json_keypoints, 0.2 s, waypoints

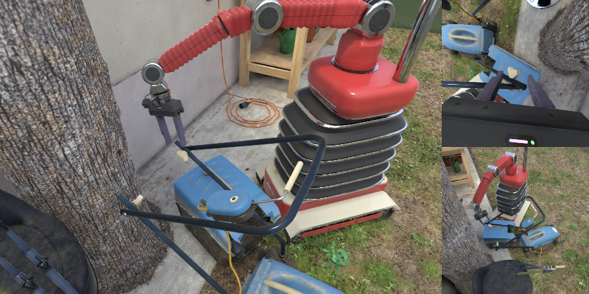R 760 43 645, -12 24 -96, 69 -68 -25, 64. Camera 805 917 1348, -19 -74 -65, -96 26 -2
{"arm": {"points": [774.8, 14.4, 761.1, 731.6, 71.5, 656.0, 789.4, 13.9, 634.8]}}

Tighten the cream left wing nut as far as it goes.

{"arm": {"points": [774.0, 11.3, 761.0, 729.1, 70.9, 658.0, 787.4, 14.7, 634.6]}}
